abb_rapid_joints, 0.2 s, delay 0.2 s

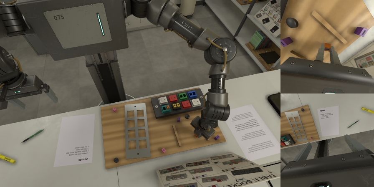R joints 123 33 -102 140 -72 23 -162, 367 -202 428, 0 0 -100, 0 -100 0, 110. L joints 68 47 -108 69 -53 -2 51, 503 466 43, 0 0 -100, 89 46 0, 19. Torso joints 848. Base. Camera 745 130 935, -54 7 -84, 20 98 -4
T_ROB_R: MoveAbsJ [123.2,32.7,-102.0,140.1,-72.3,22.6,-162.0], vmax, fine, tool0;
T_ROB_R: g_MoveTo 110.0;
T_ROB_L: MoveAbsJ [68.0,47.2,-108.0,68.8,-53.0,-2.5,50.6], vmax, fine, tool0;
T_ROB_L: g_MoveTo 18.8;
Set_torso [848.3];
Set_base [0.0,0.0,0.0];

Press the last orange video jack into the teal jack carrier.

T_ROB_R: MoveAbsJ [123.2,32.7,-102.0,140.2,-72.3,22.5,-161.9], vmax, fine, tool0;
T_ROB_L: MoveAbsJ [70.3,49.2,-107.2,72.9,-55.8,-3.5,52.0], vmax, fine, tool0;
T_ROB_L: g_MoveTo 8.9;
